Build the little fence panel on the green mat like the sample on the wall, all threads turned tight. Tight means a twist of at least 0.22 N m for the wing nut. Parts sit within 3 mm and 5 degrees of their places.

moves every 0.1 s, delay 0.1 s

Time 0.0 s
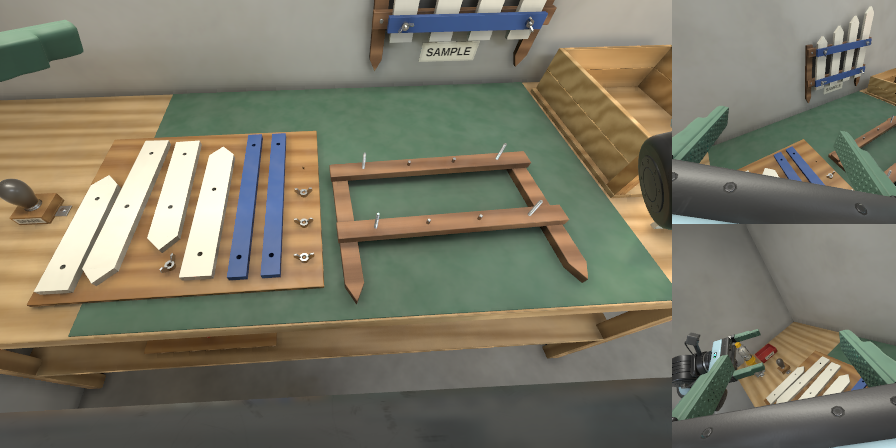C555 R496494315413513547549523584110e588550299 L436521317540517590585529457110e367571250 E497555

hold
E500490
E500466
E500437
E500419
E500423
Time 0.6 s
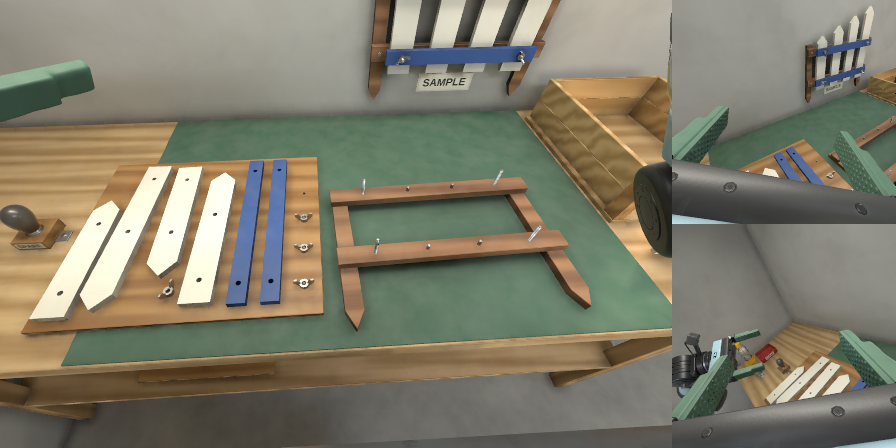C549 R496496314413513547549523584110e587552298 L436523315540517590585529457110e367573248 E497549

E500447
hold
hold
hold
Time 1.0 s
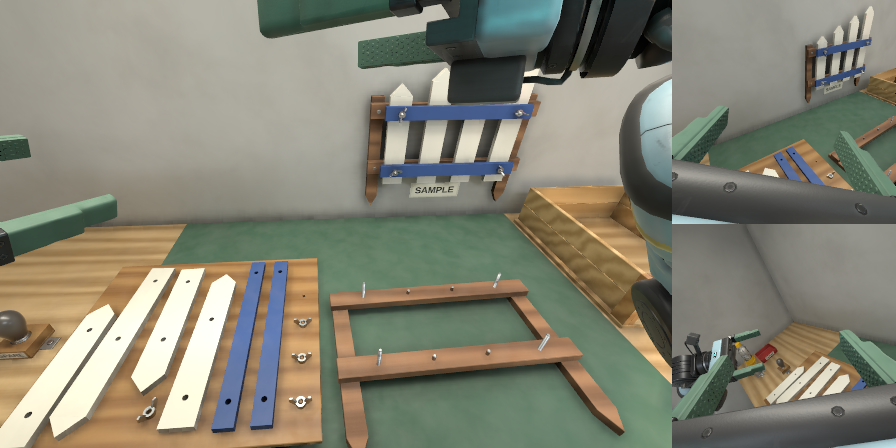C533 R496502311413513547549523584110e587558295 L436529312540517590585529457110e367579245 E497534

hold
hold
hold
L508506498501506505460
R500502500500499499460 L517514494503514511460
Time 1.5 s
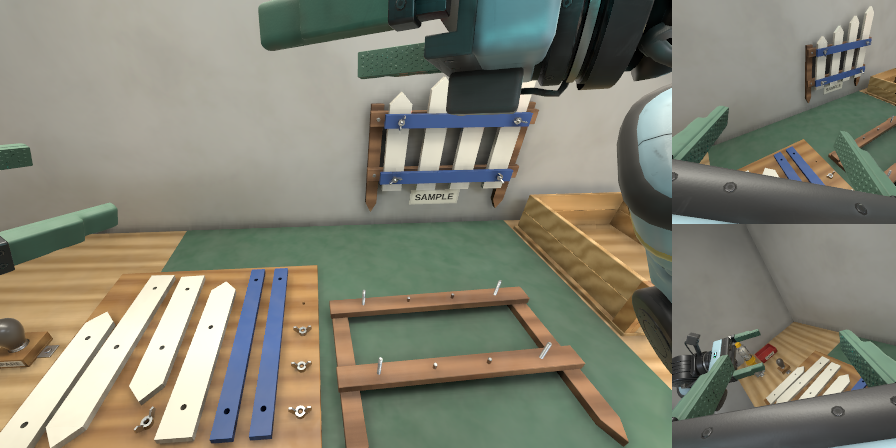C533 R496502311413513547549523584110e587558295 L437529312541517590585530456110e367579245 E497533

R497512501502494495460 L525522491504521517460
R494524503505488491460 L530527488505526521469
R492538505508482486500 L533530487506529524500
R490549506510477481500 L534531487506530524500
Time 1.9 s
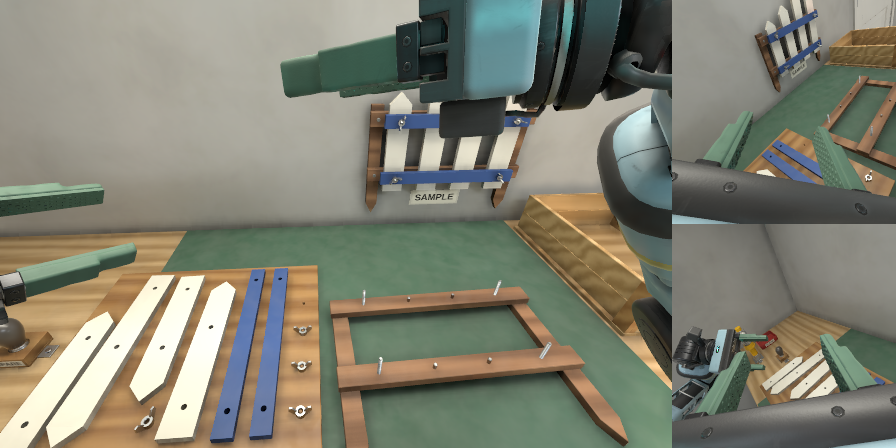C533 R494509312409520537540514591070e588561294 L448539308562526574555553436061e366580242 E497533

R490555507511474479500 L533531486506530524500
R490556507511473478500 L532532485506530525500
R491556507511472478500 L531533485506530525500
R492555508512472478500 L530532486506530524500
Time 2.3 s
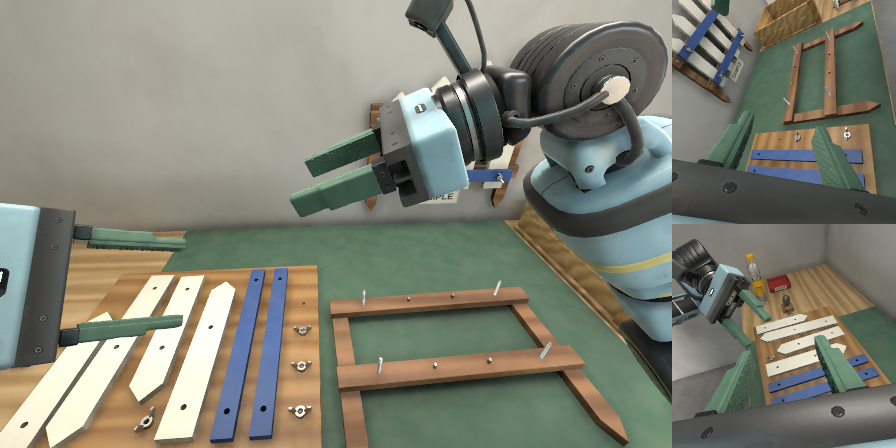C533 R490533315411545507504491600062e587566293 L462553302575547547501569428061e369579248 E497533

R493556509512472478500 L529532486506530524500
R493556509512473478500 L528532486506530525500
R494556509512473478500 L528532486506530525500
R495555510512473478500 L527532487506529525500
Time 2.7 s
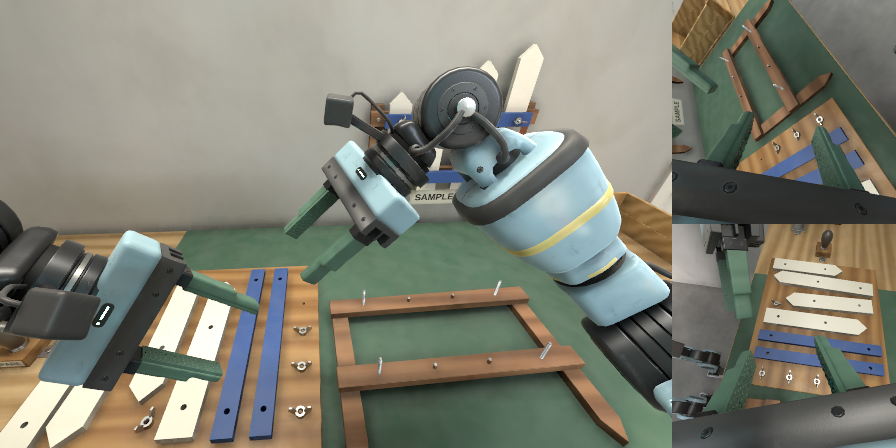C533 R487557318432572485460481589062e579565296 L474567297568571519447565446061e379577263 E497533

R496555511512473478500 L525532488506529524500
R496554512512473478500 L524531488506530524500
R496552513511474479500e468485504 L524530488506529524500e541480530
R496547512510476480500e469485502 L524529489506529524500e540468528
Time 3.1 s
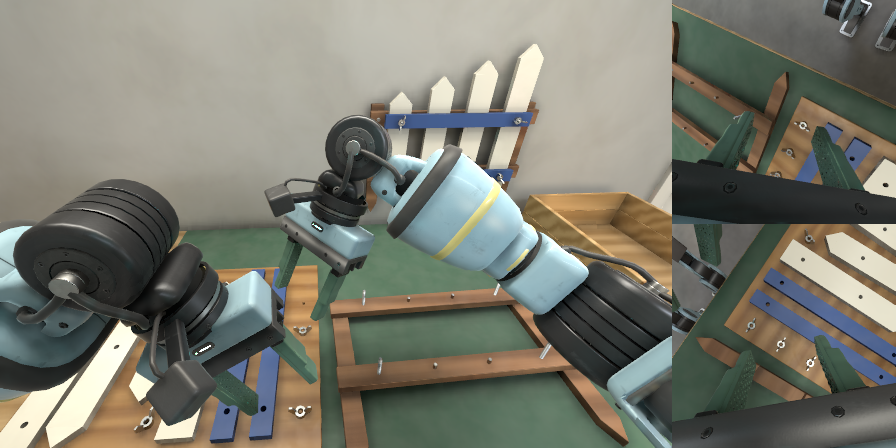C533 R485581323467592478423487562062e565561298 L486581291542591501411542483061e396573278 E497533

R498537510509481484500e474488501 L523528491506528524500e540459526
R498526507507486489500e482490500 L521527492505526522500e543462521
R499513505504493495500e491493500 L517521494504521518500e538471515
L512515495503515513500e530478509
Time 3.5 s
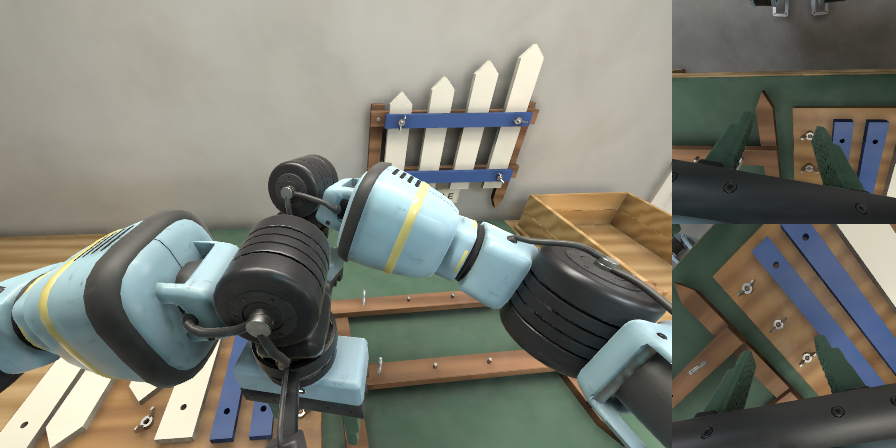C533 R484595327493598483408500539062e554555299 L495593288509600498403509523061e414558289 E497533

R500500500 L506508498502508506500e515487504
R500500499500500500500
L500500500500500500500
hold
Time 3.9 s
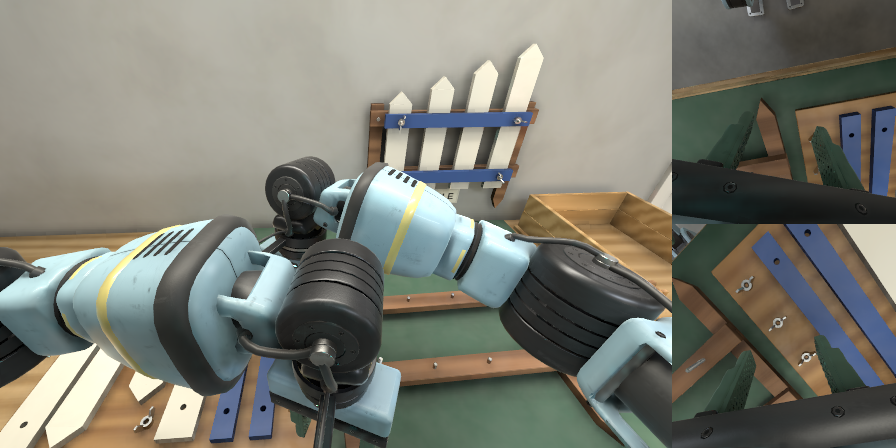C533 R484595327493598484408500539062e554555299 L497596287500600500406500533061e422552292 E497533

E500502
E502519
E505548
E508578
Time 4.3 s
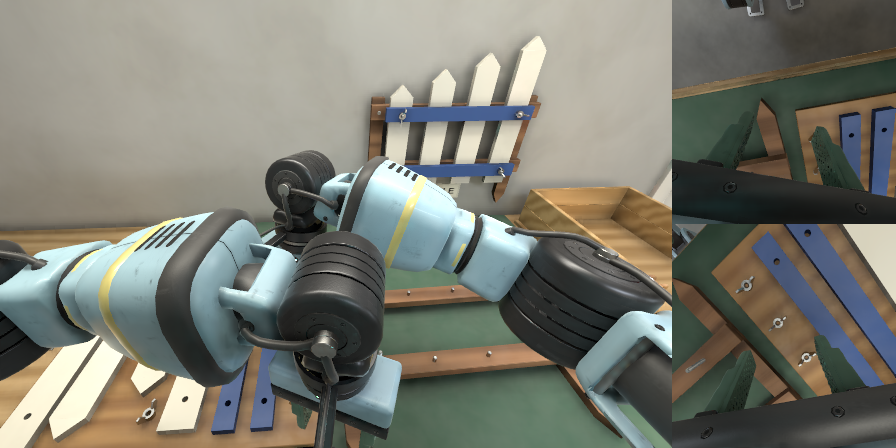C535 R484594328493598484408500539062e554554299 L498595287500600500406500533061e422551292 E498535

E509594
E508587
E506560
hold
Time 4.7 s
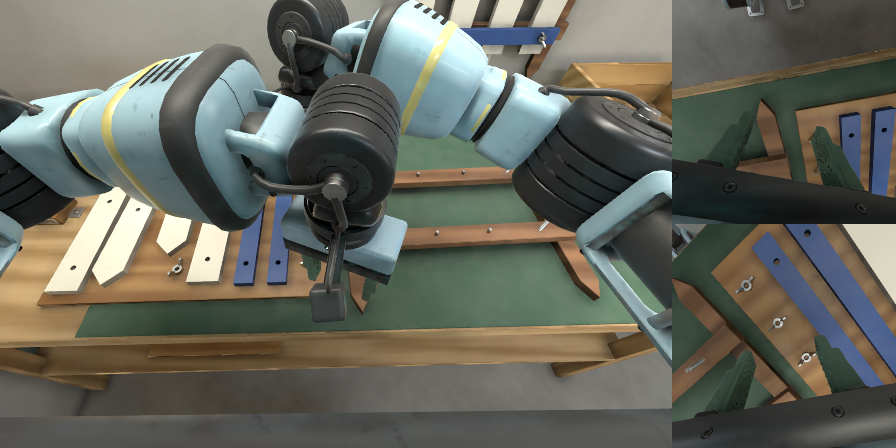C556 R488587332492598484410500543062e556546301 L500587292500600500407500537061e424543299 E500556

hold
hold
hold
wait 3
B505502507
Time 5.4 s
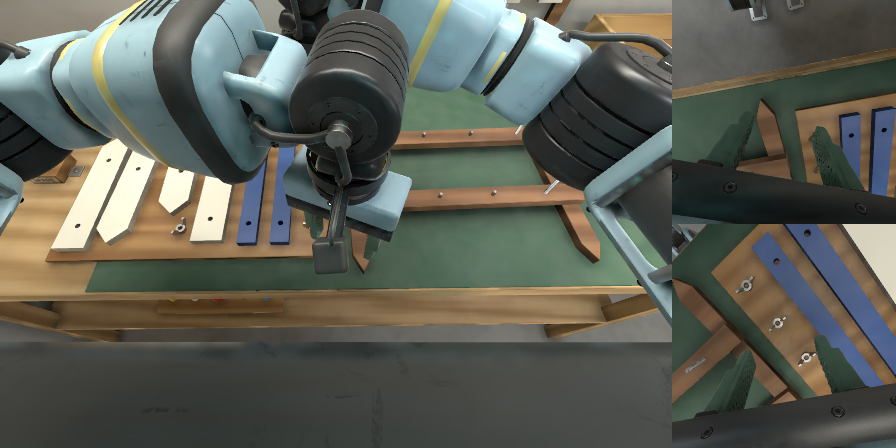C560 R489586334492598484410500544062e557545302 L500586293500600500407500538061e425542301 E500560

B514506521
B526512537
B536517550
B543521561
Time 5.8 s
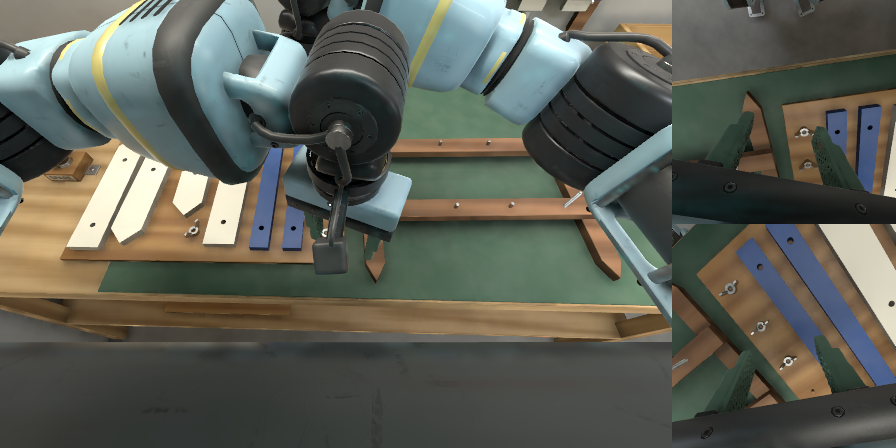C560 R488585334492598485410500544062e556545303 L500586293499600500407499538061e424542302 E500560

B547523568
B549524572
B549524572
B546523567
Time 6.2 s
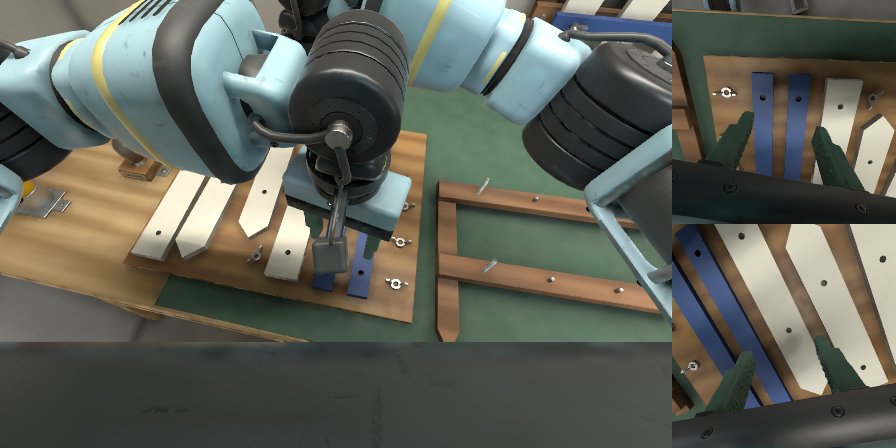C560 R488586334492598484410500544062e557545302 L500586293500600500407500538061e425542301 E500560

B541520559
R500499499 B533516548
B523511534
B512506518
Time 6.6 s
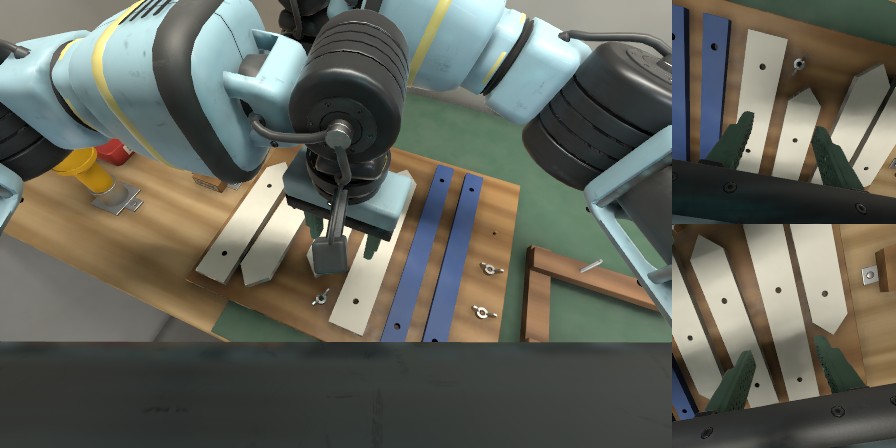C560 R489586333493598484410500544062e557545301 L501586293500600500407500538061e425542301 E500560

hold
hold
hold
hold
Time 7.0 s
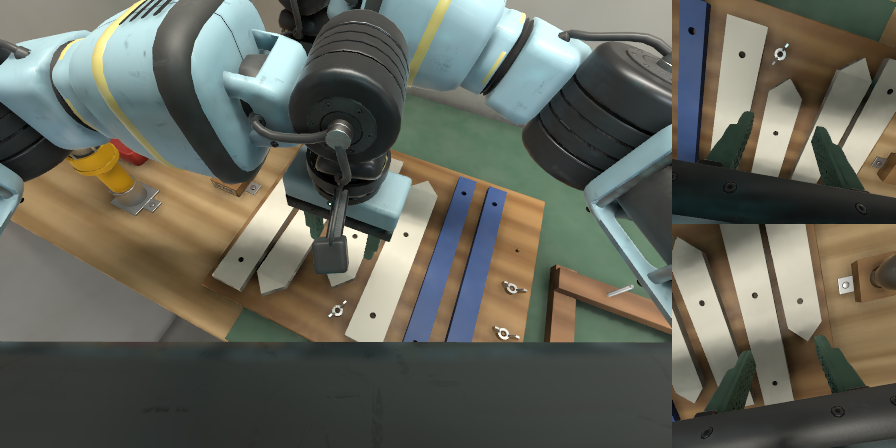C560 R489586334492598484410500544062e557545302 L500586293500600500407500538061e425542301 E500560

hold
hold
hold
R506508502
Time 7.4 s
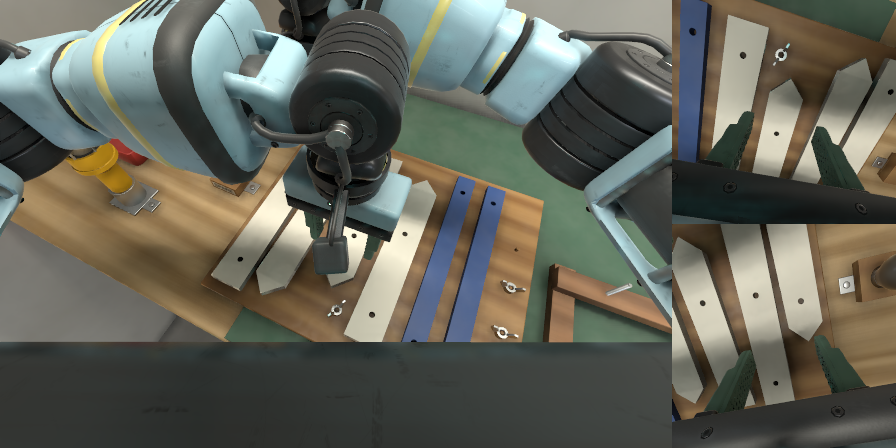C560 R489586334492598484410500544062e557545302 L500586293500600500407500538061e425542301 E500560

R513516504500501500500
R519523505500502500500
R520525505500502500500
R517523505
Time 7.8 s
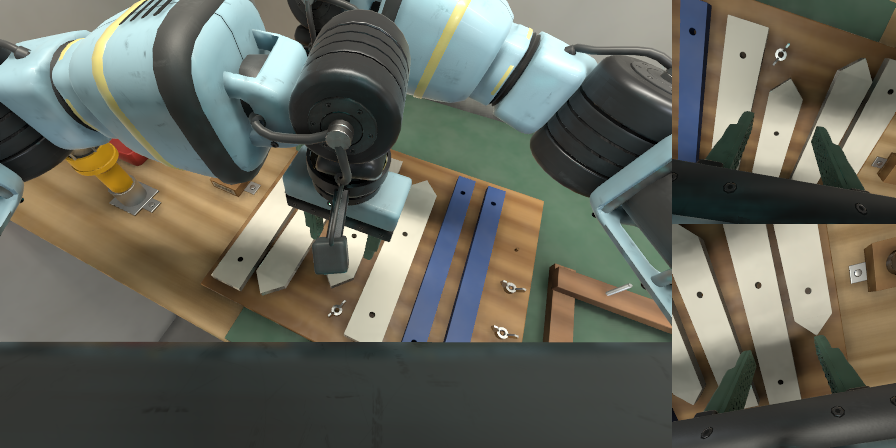C560 R493591335492598485411500545062e561548301 L500586293500600500407500538061e425542301 E500560

R513517504500501499500
R507509502
hold
hold
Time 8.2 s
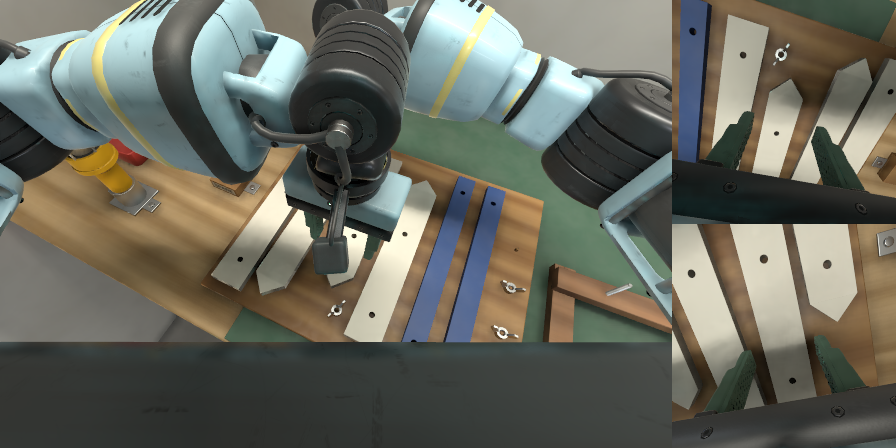C560 R499599337493599485411501546062e566552301 L500586293500600500407500538061e425542301 E500560

R501509500
R501517500
R501519500
R500515500
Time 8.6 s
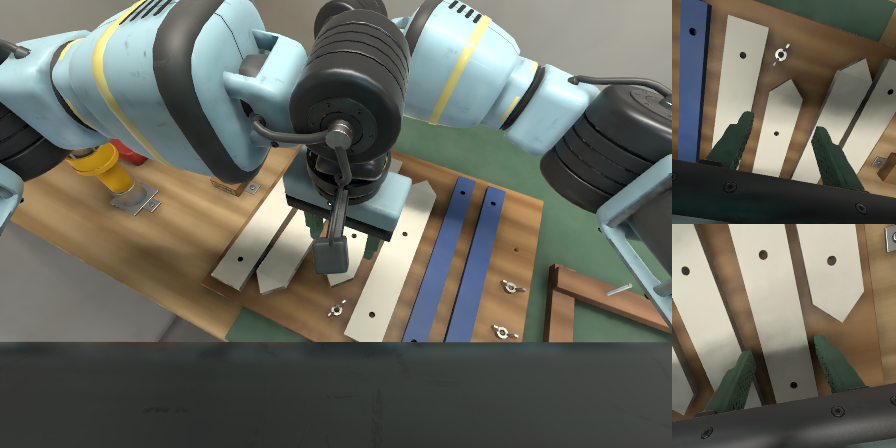C560 R499603337493599484411501546062e566554301 L500586293500600500407500538061e425542301 E500560

R500510500
hold
R500500500
R500500500500501500460
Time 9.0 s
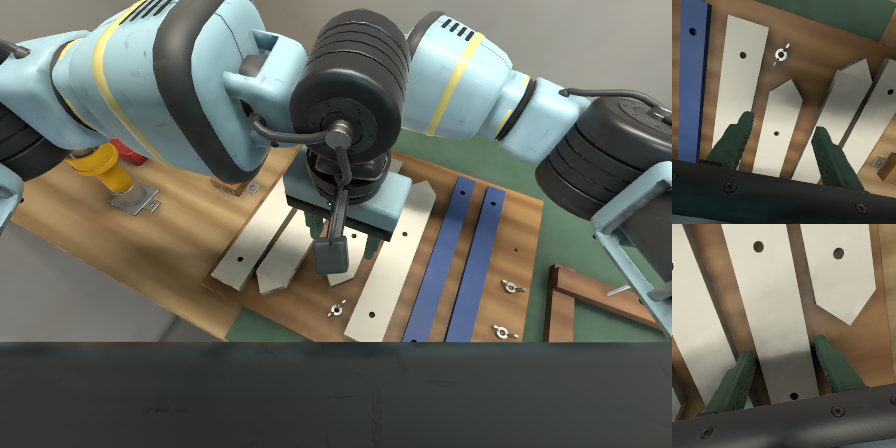C560 R499607337493599485411501546062e566556300 L500586293500600500407500538061e425542301 E500560

R500500500500501500460
R500500500500500500460
R500500500500500500490
R500500500500500500490
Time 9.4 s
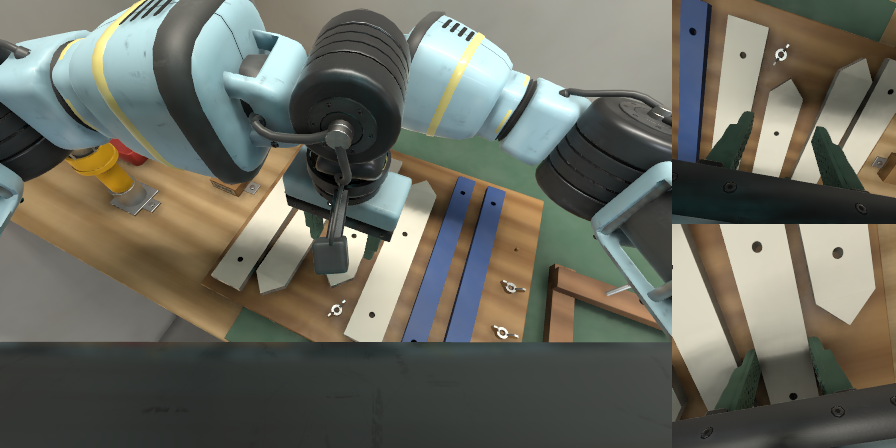C560 R499607337493599485412501547049e566556300 L500586293500600500407500538061e425542301 E500560

R500500500500500500490
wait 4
R500486500
R501472500
R505464499500505500500
R512466497500512500500
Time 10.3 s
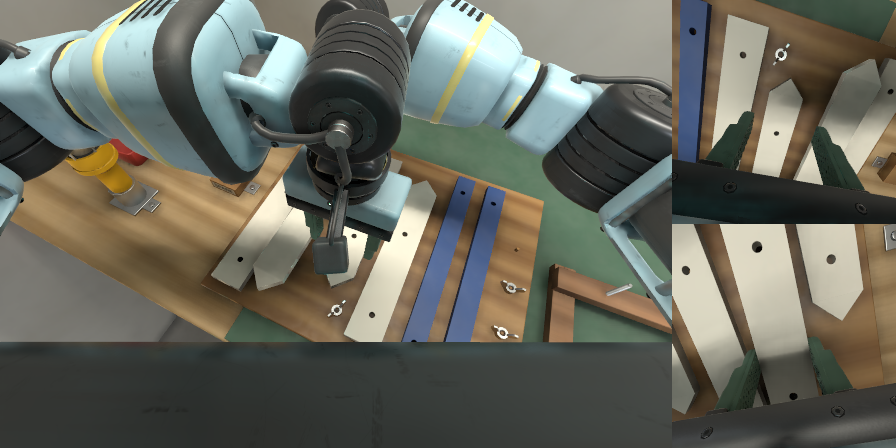C560 R500599337492599485412500548049e566553301 L500586293500600500407500538061e425542301 E500560

R521477495500522500500
R528489494500529500500
R531496493500532500500
R532497493500533500500
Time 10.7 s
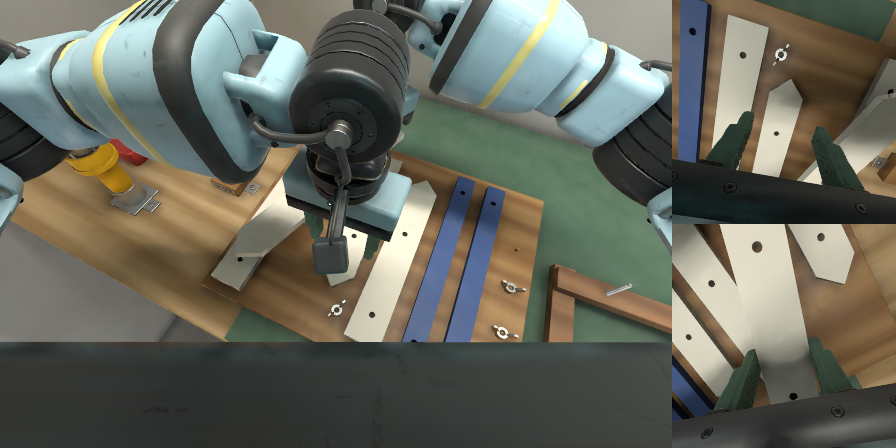C560 R509591335488599489434500575049e577550300 L500586293500600500407500538061e425542301 E500560

R532498493499533500500
R532498493499533500500 L501500502
R532497493500533500500 L506502513
R532498493500532500500 L511504527500501500500
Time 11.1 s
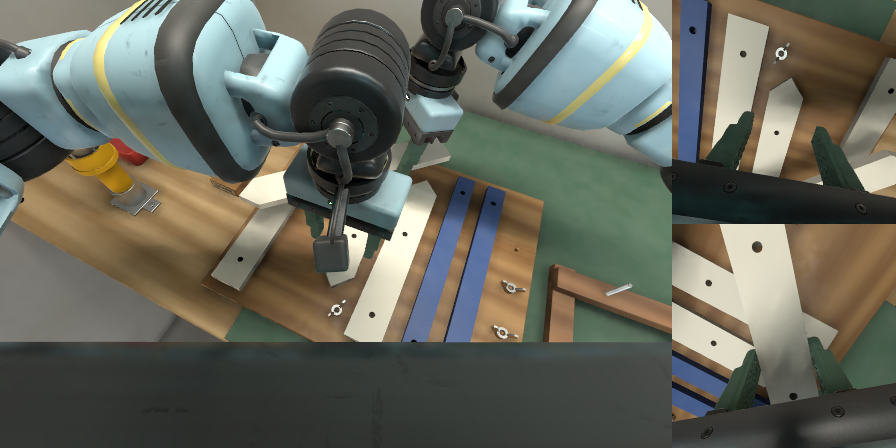C560 R523590332484599496477500597049e594552294 L501586294500600500407500538061e425542301 E500560

R532498493500532500500 L516506539
R532497494500532500500 L519508545500501500500
R533497494500533500500 L518514543500501500500
R533497493499533500500 L515520536
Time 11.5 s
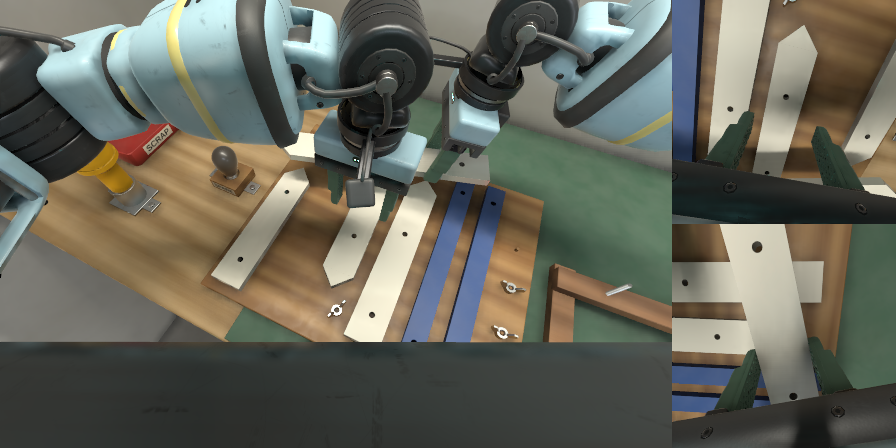C560 R537589329484599505525499597049e608552287 L508589310500600499408500539061e431543302 E500560

R532497493500533500500 L508525521
R532497494500532500500 L503526507501501499500
R533497493500532500500 L500518501
R533497493500532500500
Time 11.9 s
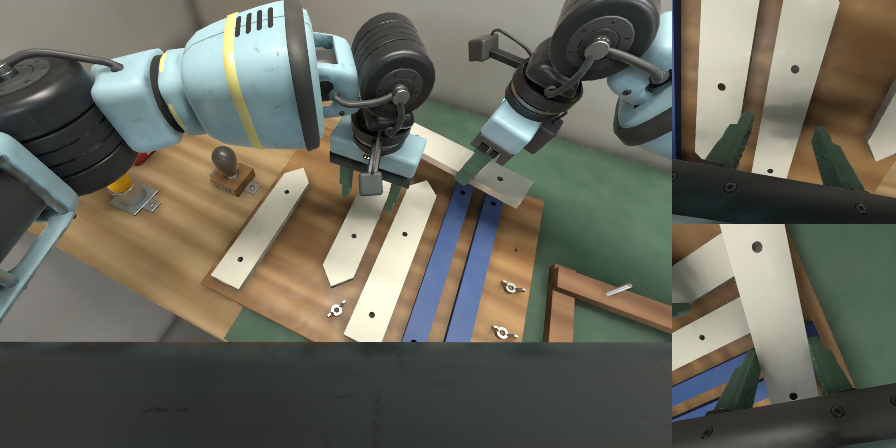C560 R551588326487599512567500574049e619552278 L511599318500600500408500540061e436547301 E500560

R534497493500533500500
R532497493500532500500
R527498494500527500500
R520499495500520500500
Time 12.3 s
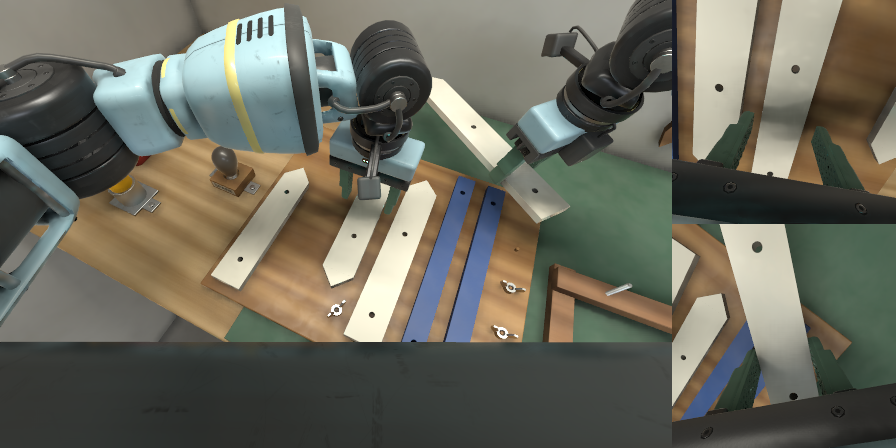C560 R565587323494598516594500535049e627550269 L511599318500600500408500540061e436548301 E500560

R511499498500511500500
R504499499
hold
hold
L500509499500499500500
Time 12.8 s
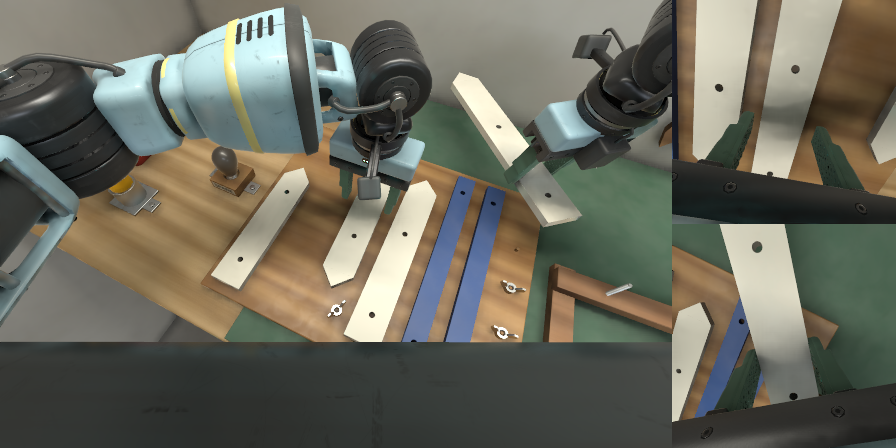C560 R569586322496599517598501521049e630550265 L511599318500600500408500540061e436548301 E500560

L500517498
L500520499
L500516500501500500500
L500509500
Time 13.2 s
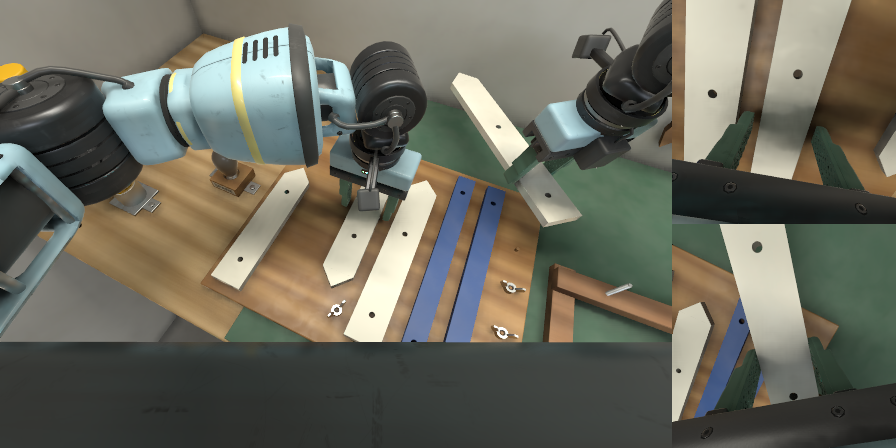C560 R569586322496599517598501521049e630550265 L511605318500600500408500539061e436551301 E500560

L500503500
hold
L500500500500500500460
L500500500500500500460
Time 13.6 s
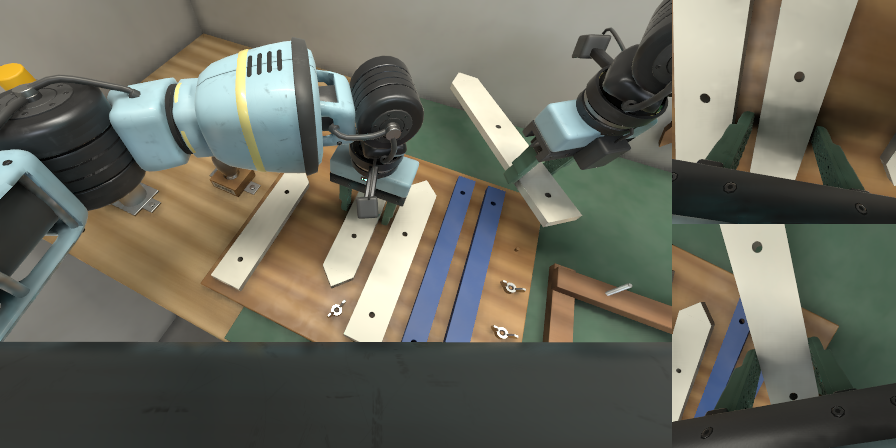C560 R569586322496599517598501521049e630550265 L511607318500600501408500539061e436552301 E500560

L500500500500500500460
L500500500500500500490
L500500500500500500490
L500500500500500500490
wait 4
R500500501 L500486500
R500500501501500499500 L500471500500499500500
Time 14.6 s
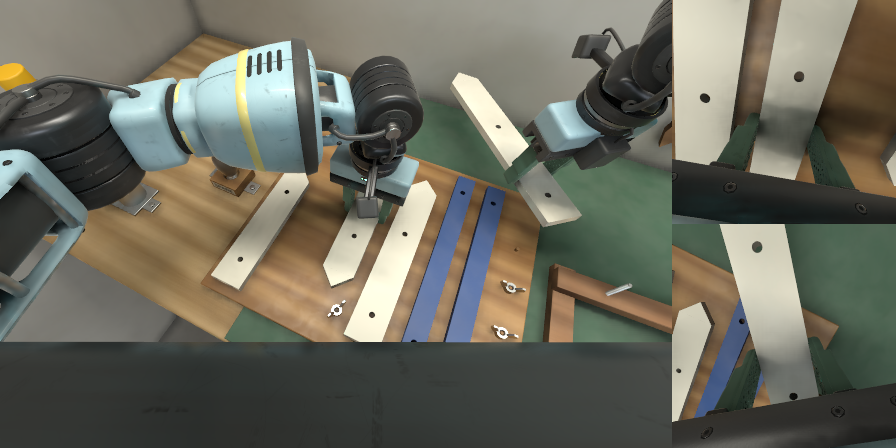C560 R569586322496599517598501521049e630550265 L511607318500600501408500539049e436552301 E500560

R499499501 L501463500500493500500
L502466500500486500500
L503478501500478500500
L504491502500470500500
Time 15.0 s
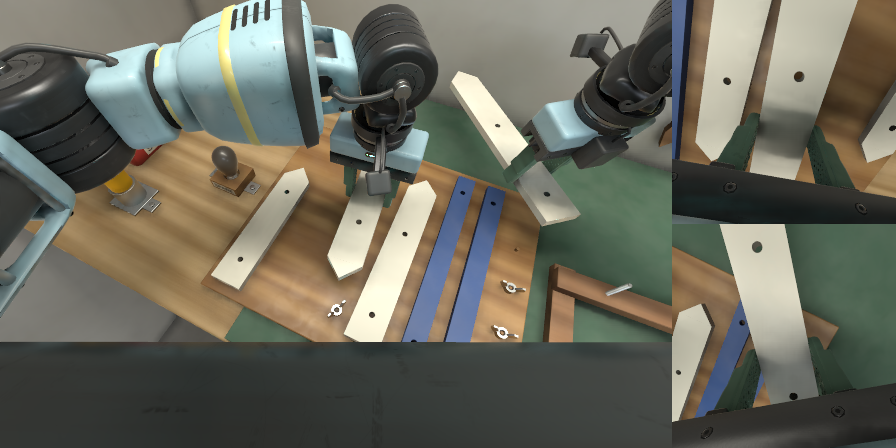C560 R569586322497598517598500521049e629550266 L511594318500600501404500529049e436545302 E500560

L505497501500467500500
L505498501500467500500
L505498502500467500500
L504498502500467500500
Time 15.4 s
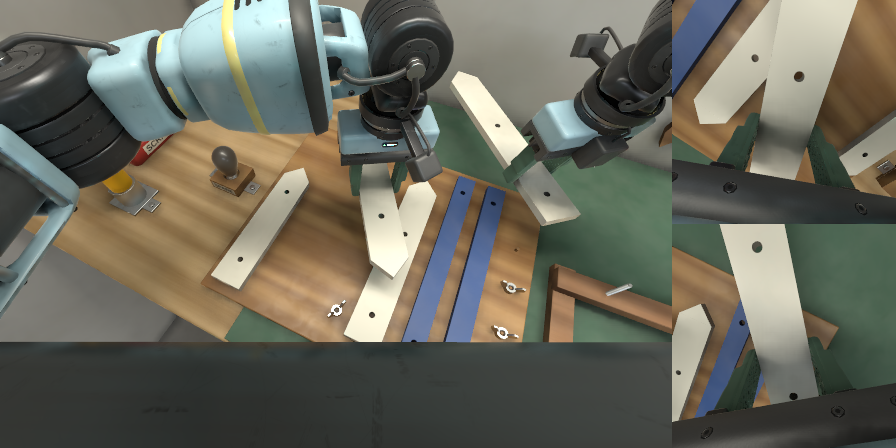C560 R569586322497598517598500521049e629550266 L513591318500600501401500484049e438544302 E500560

L504498501500467500500
L504499501500466500500
L505498501501466501500
L505498502501466501500
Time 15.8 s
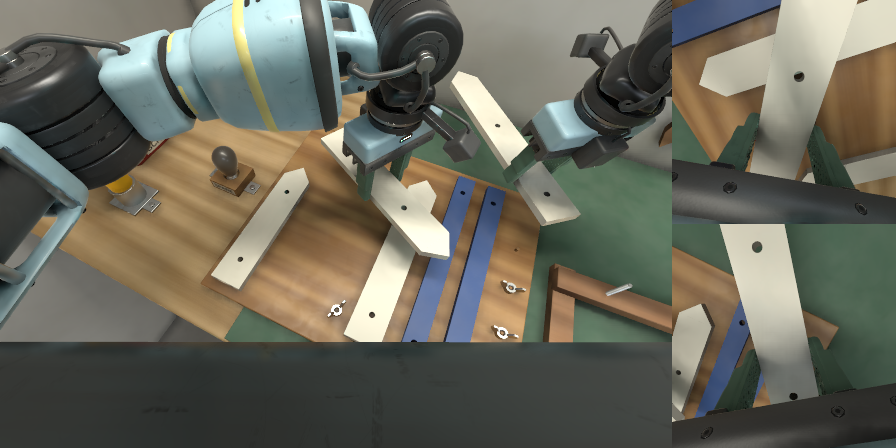C560 R569586322497598517598500521049e629550266 L515591319500600500421500438049e440545301 E500560

L505497502500467500500
L504498501500467500500
L504498501500467500500
L505498502501467500500
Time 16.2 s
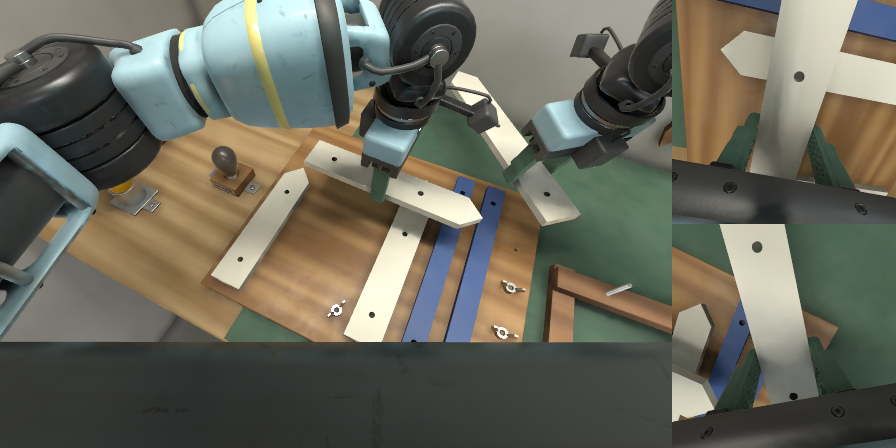C560 R569586322497598517598500521049e629550266 L517590320499600500460500408049e443545301 E500560

L505498502501466500500
L504498501500466500500
L504498501500466500500
L505498501500467500500
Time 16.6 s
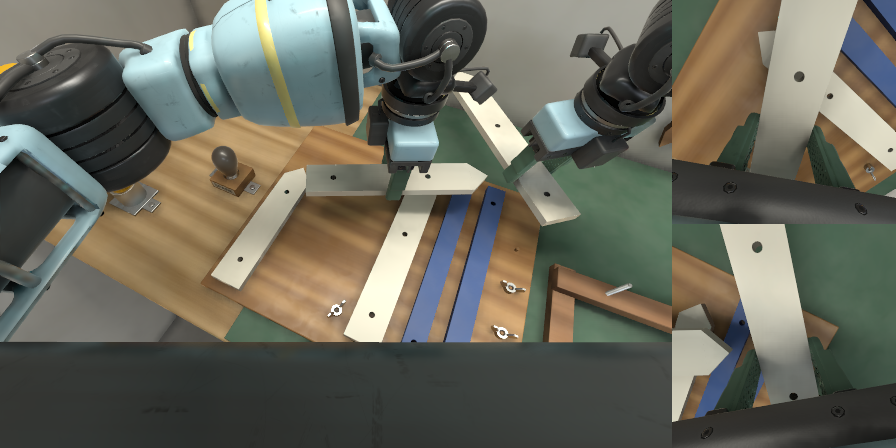C560 R569586322497598517598500521049e629550266 L519589321499600500510500400049e445545301 E500560

L505498501501467500500
L504498501501466500500
L504498502500466500500
L505498502500467500500
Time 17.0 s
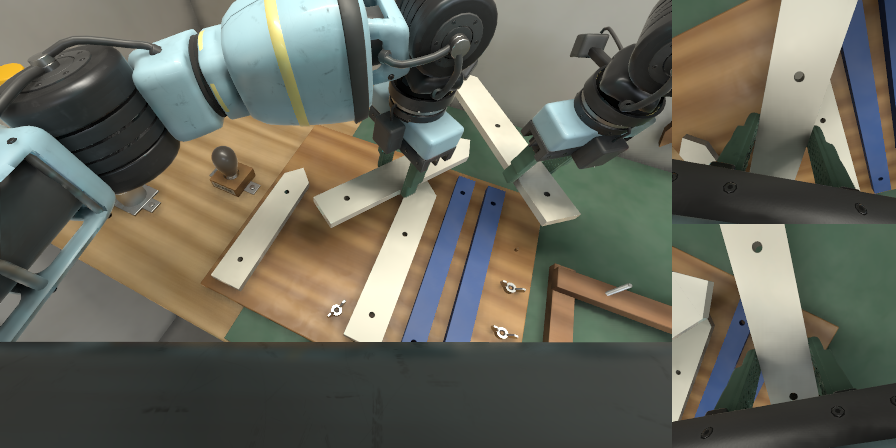C560 R569586322497598517598500521049e629550266 L521588321500600500556500417049e447545301 E500560

L505498501500467501500
L504498501500467501500
L504498502501466500500
L505498502501466500500e504493500
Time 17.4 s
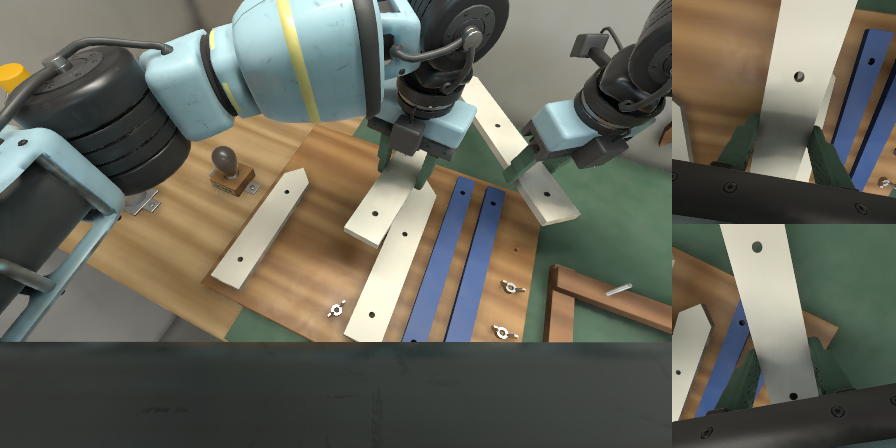C560 R569586322497598517598500521049e629550266 L523588322499600499589500454049e450545300 E500560

Re501497499 L505498501500467500500e504491500
L505497501500468500500
L504498501500472500500
L502499501500479500500
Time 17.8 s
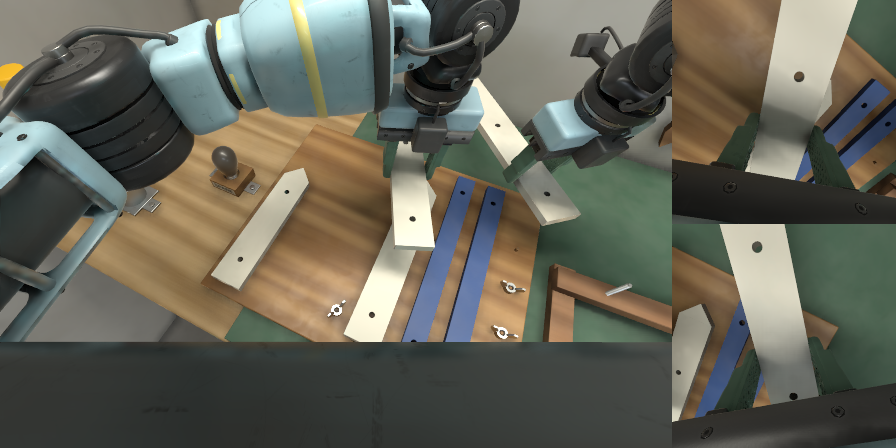C560 R569586322497598517598500521049e629549266 L525587322500600500600500501049e452543300 E500560

L501499500500489500500
hold
hold
L500500500500500500500
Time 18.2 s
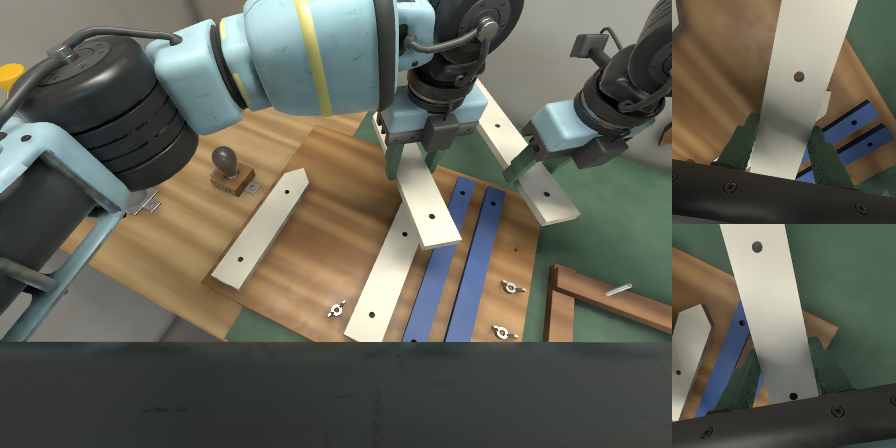C560 R569586322497598517598500521049e630549266 L525586323500600500598500521049e453543300 E500560

B500500499
B498498493
B496495481
B493492468
B491489455
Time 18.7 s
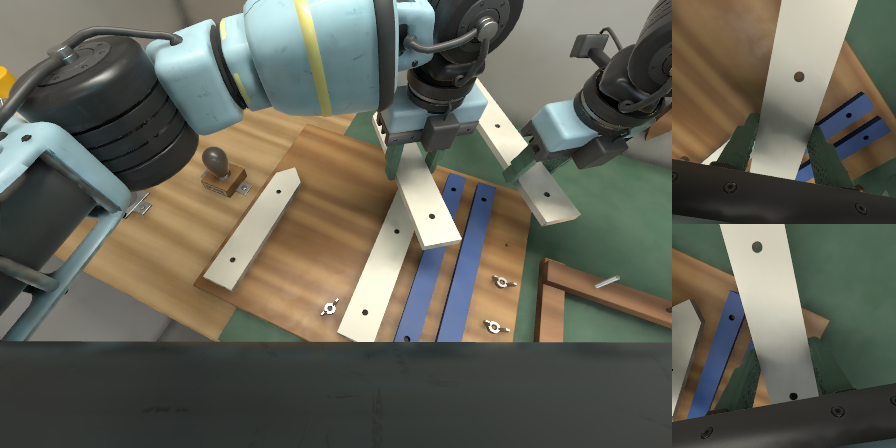C560 R569586322497598517598499521049e629549267 L525587323500600499598500521049e452543299 E500560

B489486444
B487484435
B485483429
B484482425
